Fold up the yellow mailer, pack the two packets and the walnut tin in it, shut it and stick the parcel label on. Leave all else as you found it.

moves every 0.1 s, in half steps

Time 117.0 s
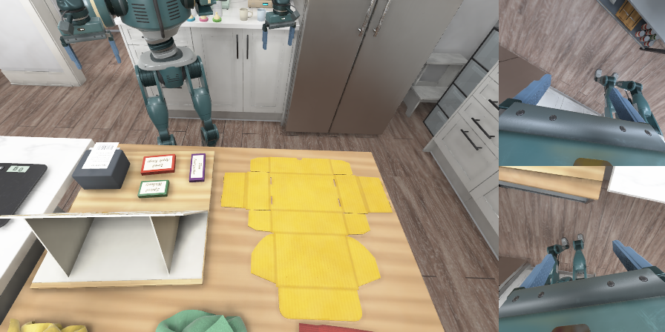C551 R371597441500600499407500463110e303530470 L526613516499600501407500464110e520568590

hold
B500501500
B501502499
B503505498
B505507497
B507510495
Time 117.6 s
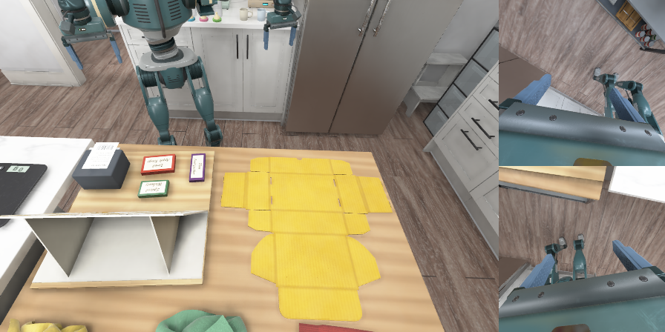C551 R372597441500600499407500463110e305530470 L527613515499600500407500464110e523568589

B508512494
B509515494
B510517493
B512519491
B513521490
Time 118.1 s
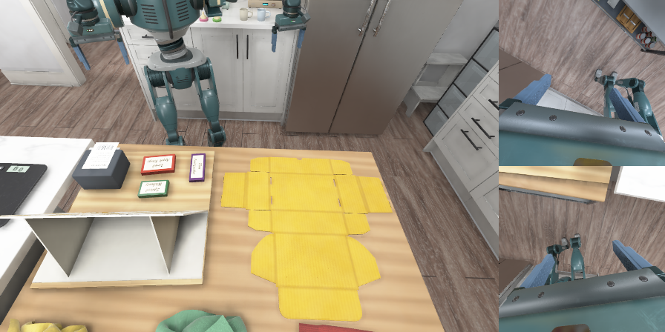C551 R380597439500600499406500466110e312530471 L536613509499600501406500467110e533568583

B515523490
B516525489
B517527488
B518529487
B519530487
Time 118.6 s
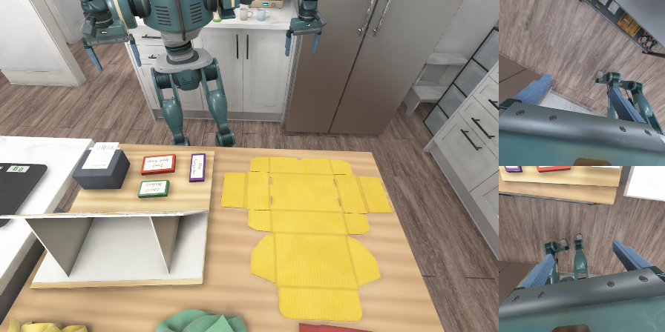C551 R391597437500600499405500470110e325530471 L551613499499600501404500471110e551568574

B520532486
B522533485
B523534484
B523535484
B523537484
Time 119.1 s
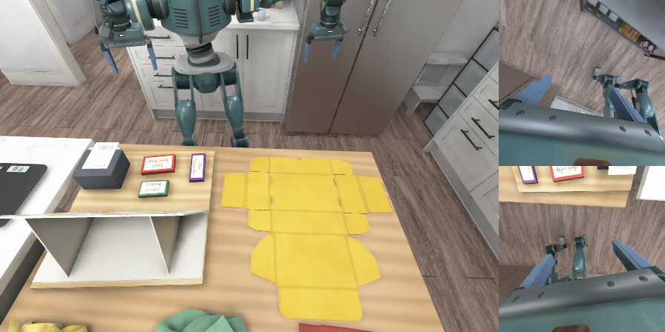C551 R404597432500600499403500475110e341530470 L567613487499600501403500476110e573568559

B524538483
B524538483
B525539483
B525539482
B526540482
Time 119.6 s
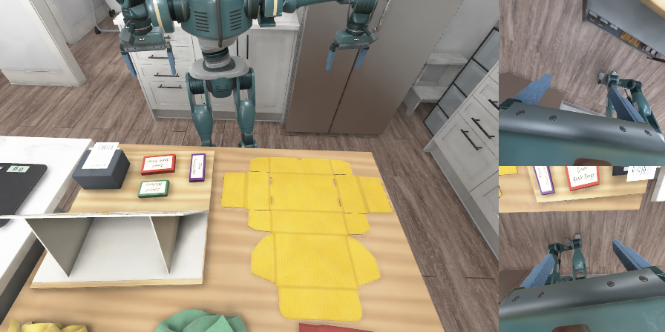C551 R422597426500600499402500482110e361530468 L588613469499600501401500483110e597568542

B526540482
B525540482
B525539482
B525539483
B525539483
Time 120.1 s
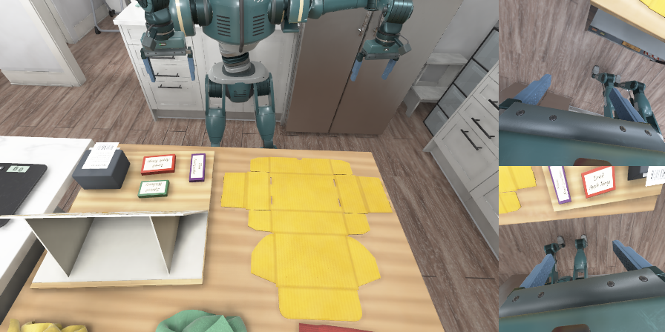C551 R437597419500600499401500488110e380530465 L605613452499600501401500489110e621568523

B525538483
B524537483
B523537483
B523536484
B522534485
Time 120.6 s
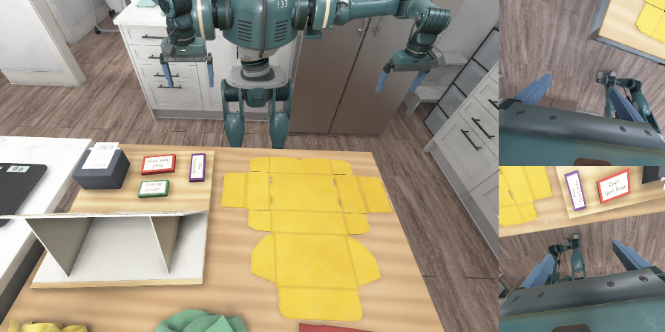C551 R454597411500600499400500495110e398530460 L624613431500600501400500496110e643568503

B521533485
B520532485
B520530486
B519528488
B517527488
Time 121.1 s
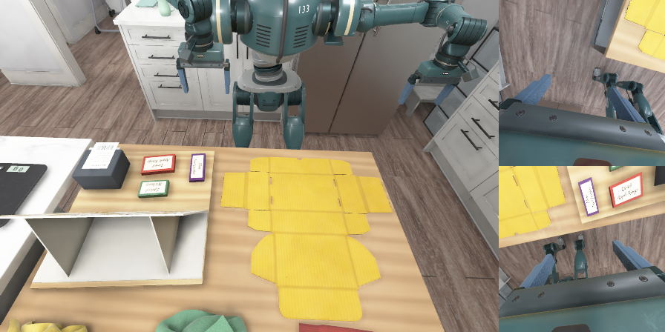C551 R466597403500600499400500501110e413530456 L637613414500600501400499502110e659568485

B515525489
B514523490
B513521491
B512519491
B511517492
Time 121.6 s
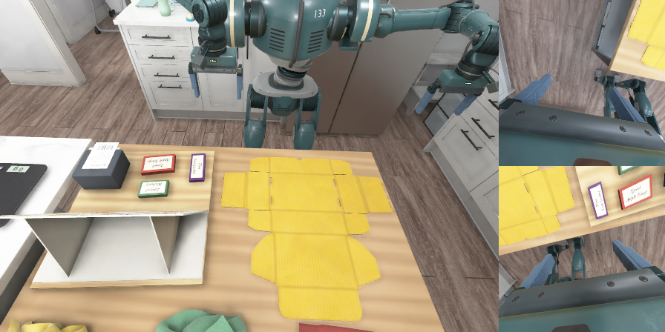C551 R474597397500600499400500504110e424530452 L646613402500600501400499505110e671568472

B509515494
B508512495
B506509496
B505507496
B503505497
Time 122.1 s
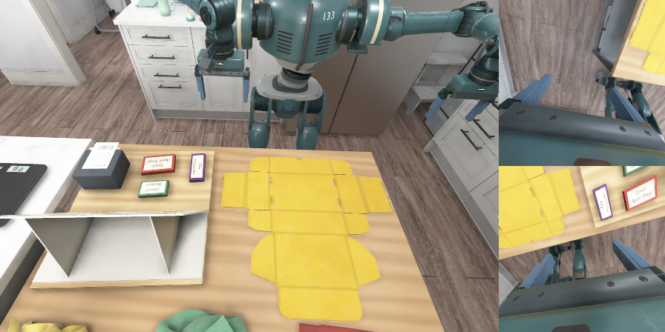C551 R478597394500600499400500506110e429530450 L650613396500600501400500507110e676568465

hold
hold
hold
hold
hold
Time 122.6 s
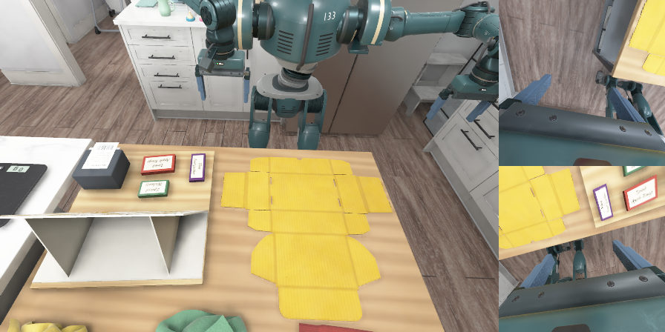C551 R478597394500600499400500507110e429530450 L650613395500600501400500508110e677568464

hold
L496500499500498502500
L487502496499496506500
L476506490498492512500
L461508486497486521500
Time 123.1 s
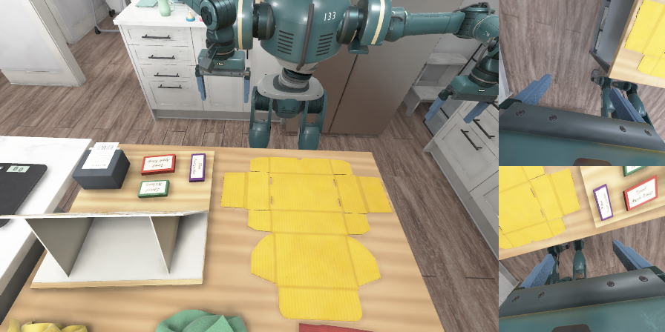C551 R479597394500600499400500507110e429530450 L647614394495600500400495504110e677568464

L448508482497482529500
L437506478498476535500
L427500474501470540500
L416494470504466548500
L407486465509462553500
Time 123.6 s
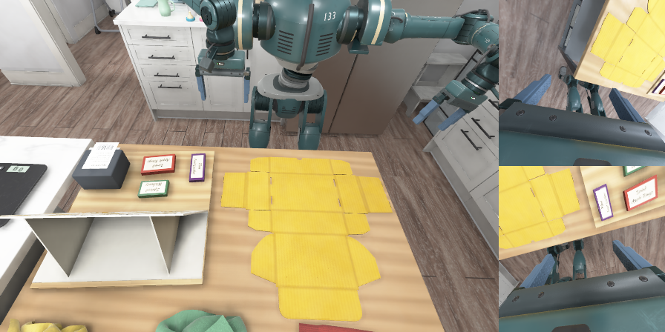C551 R479597394500600499400500507110e429530450 L629614388462592495410462480110e677572460

L400474462514456560500
L397460456521452565500e498524476
L399448452530448570500e495524470
L404436445541446574500e495522468
L413426440552448578500e492522467
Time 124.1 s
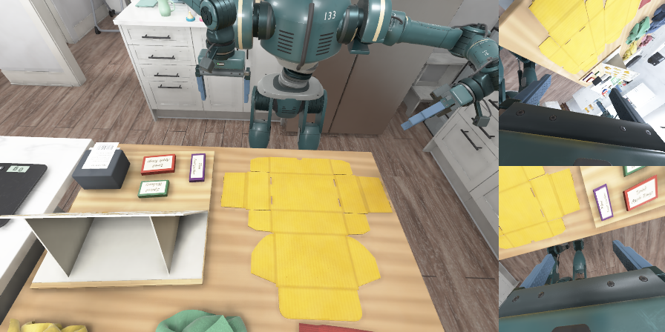C551 R479597394500600499400500507110e429529450 L602603376419557486465433434110e675580453

L425416429561448583500e490520463
L440416421571448585500e488522464
L453420415582452588500e485520460
L468430406590456590500e483520458
L481446398598460589500e478518451
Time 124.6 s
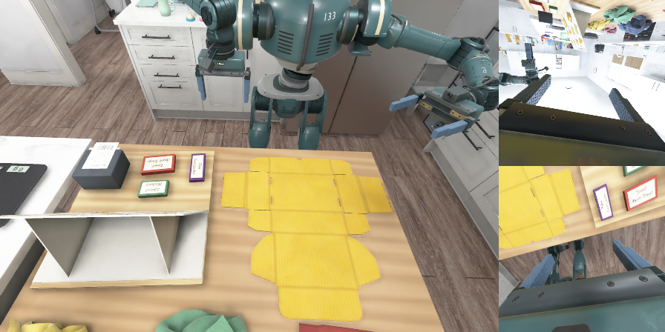C551 R479597394500600499400500507110e429530450 L587583357406507467532488406110e671585441

L490468394604466590500e475512449
L496490393608468589500e473510450
L497516397610470587500e471508450
L494540404614470586500
L490564415615470582500
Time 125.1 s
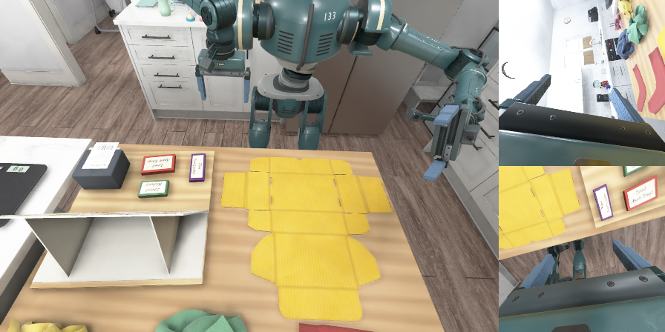C551 R479597394500600499400500507110e429530450 L584582326429490430513596474110e664588428

L484584432615470578500
L480600451612468572500
L473610470611464567500e464496457
L470612491607462557500e465490459
L475606506599458546500e465482461
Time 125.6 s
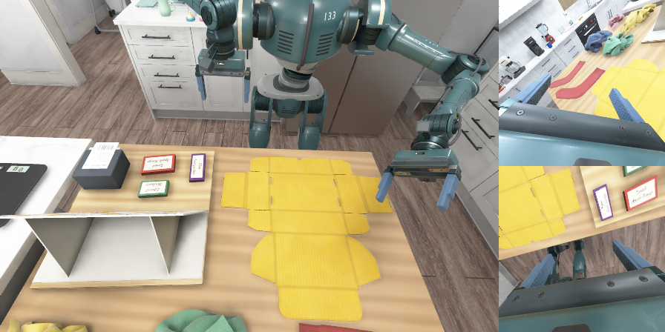C551 R479597394500600499400500507110e429530450 L577608315448533421446559560110e655586416

L490588516589454532500e468474465
L507566517576452520500e471472470
L517548519562454510500e471472472
L522534525553456503500e474474476
L523526529549458500500e476472480
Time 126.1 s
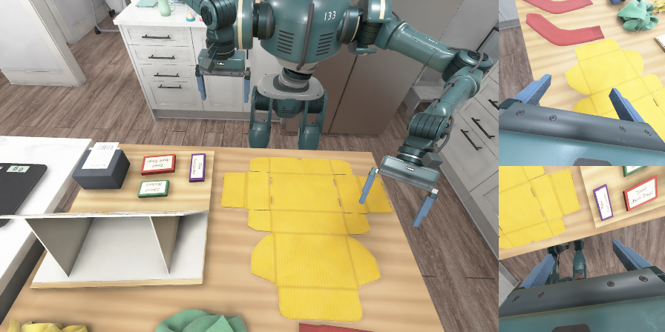C551 R479597394500600499400500507110e429529450 L578625319467571438416508553110e647579408

L521518531544460497500e477472482
L519510531538462496500e479474481
L517506532532466495500e480476487
L519502529527470493500e482476489
L516500526523474494500
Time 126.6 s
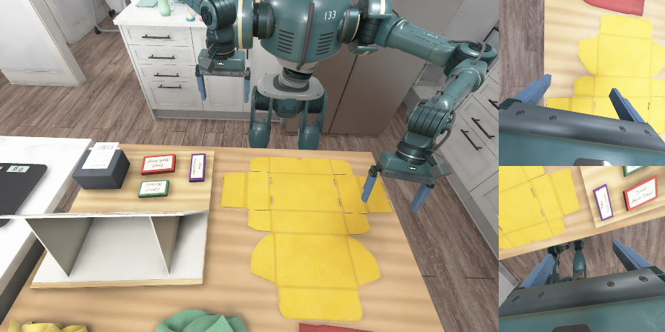C551 R479597394500600499400500507110e429529450 L585629328490592462402497518110e641572404

L512496522517478495500
L509496517513484496500
L506498513510488496500
L505498507506492497500
L503498504
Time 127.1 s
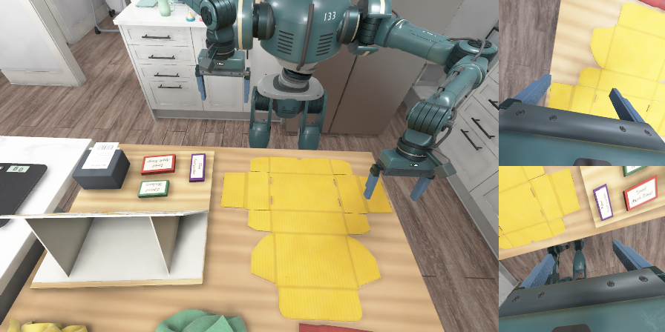C551 R479597394500600499400500507110e429530450 L587628332499596472400500503110e639570403

hold
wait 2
R500500500500502500500
R500498500499506496500
R498498502501512492500
R497496505502522488500e489506516
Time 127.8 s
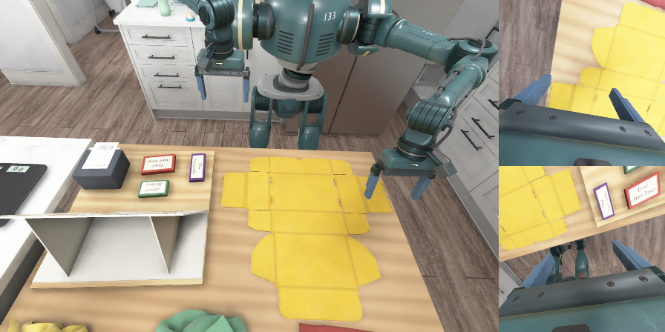C551 R478597394503600499401503511110e428530451 L587628332499596472400500503110e639570403

R497494505503532481500
R499490504502538475500e479510532
R498488502505546469500e478512536
R500484502508554464500e472520541
R502480500511560458500e469530544
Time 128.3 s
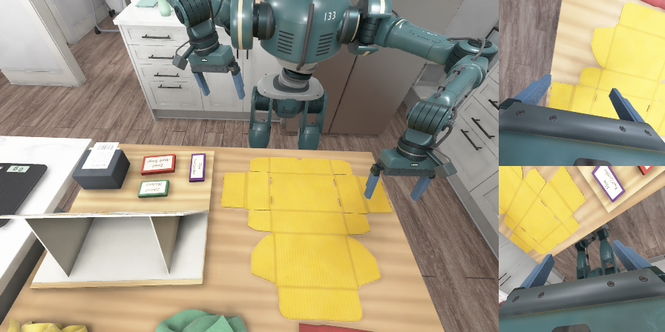C551 R478594395528596498416525549110e422534460 L587628332499596472400500503110e639570403

R503476495514566451500e468536548
R502468489517570444500e466544550
R504460485524572435500e466552550
R503454481530574428500e468562548
R498448474537572421500e471572543
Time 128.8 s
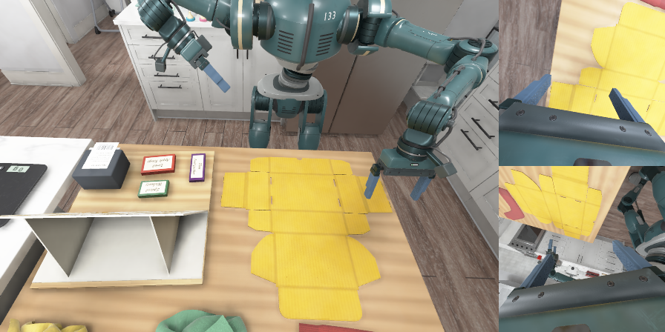C551 R479584392570569481486539591110e413547473 L587628332499596472400500503110e639570403

R493442469546568411500e474580537
R485440462552560402500e477590530
R481440457561552394500e482600515
R476444451568540389500e489602504
R473450448574528384500 Le498492498
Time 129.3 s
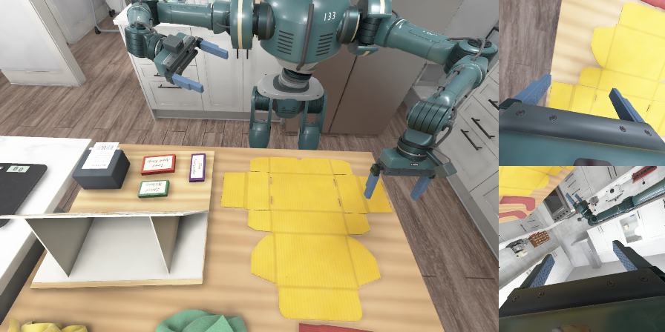C551 R475569383590513459543478587110e408571479 L587628333499596472400500503110e639570403

R474462442581514379500
R484476432585500378500 L500500500
R499490419593486369500 L500502500502500500500
R519502408601470365500
R551516406602456373500
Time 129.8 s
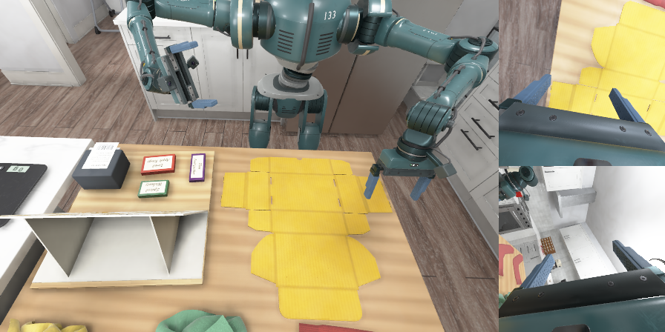C551 R473562364568455442460411522110e412557460 L587628332499596473400500503110e639569403

R591526414599448390500
R627532422598442406500
R659544433599440426500
R680556449599442449500
R688564470594450470500
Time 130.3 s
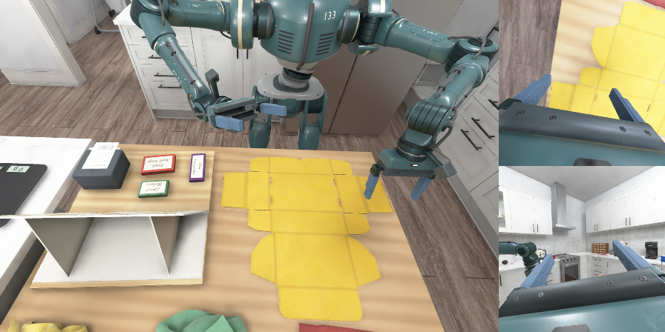C551 R508574343565463434426489433110e431553427 L587628332499596473400500503110e639569403

R681574492588460491500
R665584507583470508500
R641592519576478520500
R612598528569488527500
R594598527560496532500
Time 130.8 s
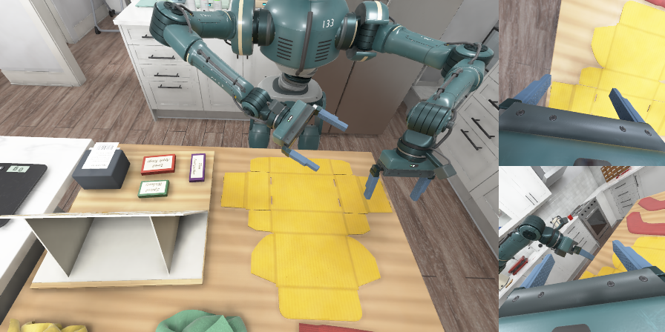C551 R545596346580518442441541431110e444558417 L587628332499596473400500503110e639574403

R588606520555504535500
R585612508556514545500 L500500500
R571600488549528561500
R556584472544542580500 Le504430497
R545568468543554596500
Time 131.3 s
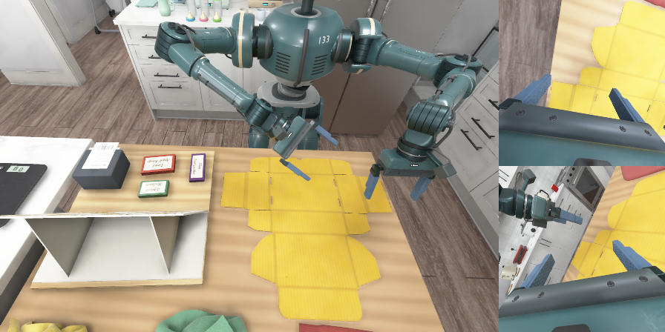C551 R547618354581538455441556442110e443569417 L587628332499596473400500503110e638580403

R527570467545568610500 Le506412497
R519548466543574621500 Le506410497
R506528463540584631500e606330517 Le506406497
R483534460542596641500e537396516 Le508406497
R483522458538602644500e506454509 Le508406497
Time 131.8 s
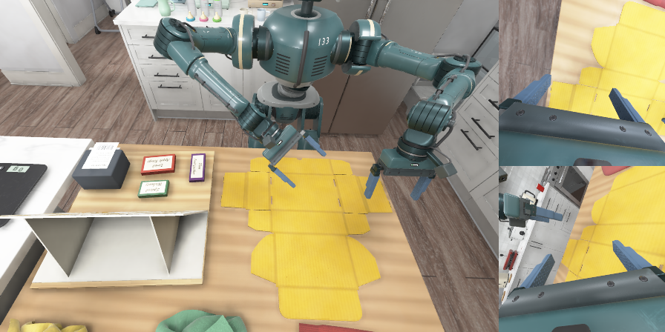C551 R539626353575546452434555450110e443567419 L587627332499596473400500503110e638581403

R487516458539606646500 Le508406497
R497504460539606646500 Le508406497
R498500462537608648500 Le508406497
R510494466538606644500 Le508406497
R519494468 Le506406497
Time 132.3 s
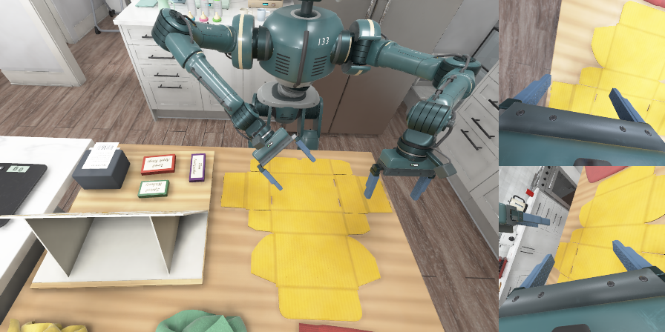C551 R531628351568550446427552456110e443563421 L587628332499596473400500503110e638581403

Le506406497
Le506406497
Le506406497
Le506406497
Le506406497
Le506406497
Re498464511 Le502488500
Re498464511 Le502482502
R500500500500500500500 L500500500e500502500
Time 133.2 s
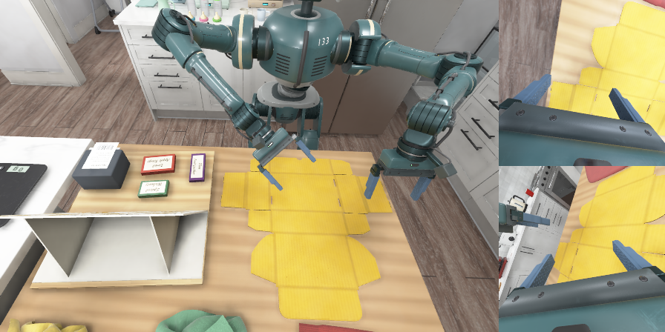C551 R531628351568550446427552456110e443563421 L587628332499596473400500503110e638579403

R500498500 L500502500e502508500
R500490500e500490500 Le502500500
R500482500e500482500 Le502490500
R500476500e500476500 L500502500e504486499
R500470500e500470500 Le504482499
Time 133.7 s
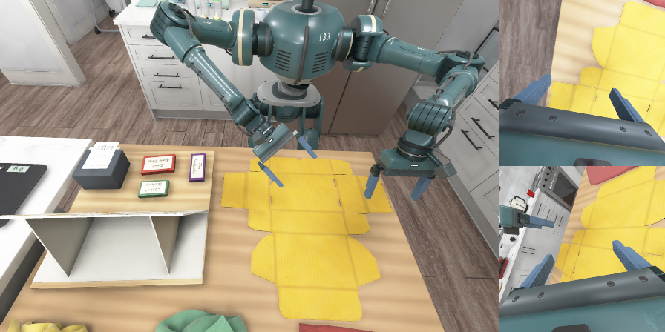C551 R531624351568550446427552456110e443559421 L587628332499596473400500503110e638578403

R500466500e500466500 Le504480499
R500464500e500462500 Le504478499
R500462500e500462500 Le502478500
R500464500e500462500 Le502478500
R500466500e500464500 L500500500e502480500
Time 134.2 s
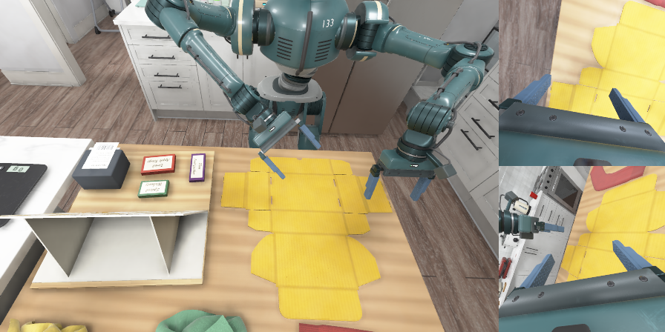C551 R531614351568550446427552456110e443549421 L587628332499596473400500503110e639572403

R500470500e500470500 Le502482500
R500476500e500476500 Le500486500
R500482500e500482500 L500498500
R500490500
hold
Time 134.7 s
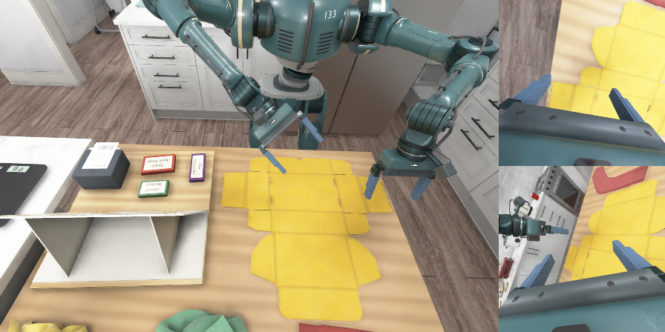C551 R531609351568550446427552456110e443543421 L587628332499596473400500503110e639569403

L500500500
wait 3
R496498499
R486494498498500502500
R471488497497502505500
R457484497497502505500
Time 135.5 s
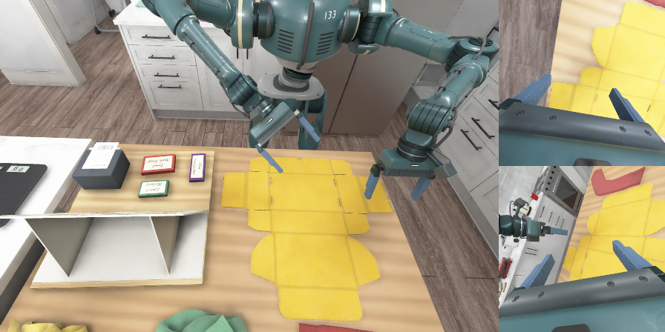C551 R529608351567550446426551456110e442542423 L587628332499596473400500503110e639569403

R445480497497504507500
R431476498497504509500
R419470500498506511500
R410468505498508511500
R402466510498508511500e459480568
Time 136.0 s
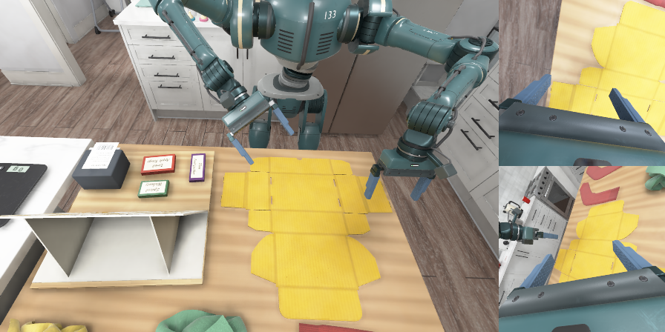C551 R508600351560554441420543458110e434535435 L587628332499596473400500503110e639569403

R397468517498508511500e456490574
R395472524500512510500e457494580
R396474532501512508500
R401480537503512506500
R408490542505512505500e461520582
